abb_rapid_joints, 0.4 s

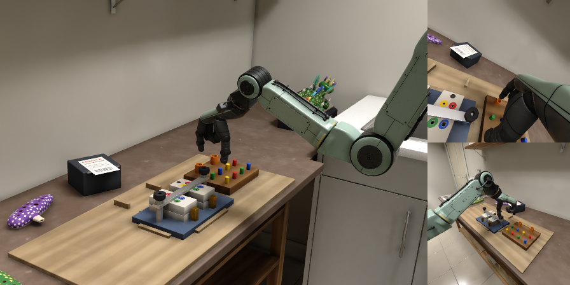R joints -21 15 102 -14 -80 20, 640 185 935, 2 0 -100, 100 -2 2, 54, tips 19 7 149, 20 108 150, 8 52 90, -13 48 79. Torso joints 713. Base. Camera -459 1140 1477, 71 -62 -33, -64 -76 5
MoveAbsJ [-21.1,14.7,101.7,-13.6,-80.2,20.2], vmax, fine, tool0;
g_MoveTo 53.6;
Set_thumb [19.2,7.4,148.6];
Set_index [19.7,108.2,149.9];
Set_middle [7.6,52.1,90.1];
Set_ring [-13.3,48.4,79.5];
Set_torso [713.3];
Set_base [0.0,0.0,0.0];

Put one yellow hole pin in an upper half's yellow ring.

MoveAbsJ [-20.3,15.4,100.3,-19.5,-81.2,28.2], vmax, fine, tool0;
g_MoveTo 30.9;
Set_thumb [21.8,22.6,128.6];
Set_index [21.2,91.3,132.9];
Set_middle [7.6,52.0,90.0];
Set_ring [-13.3,48.4,79.0];
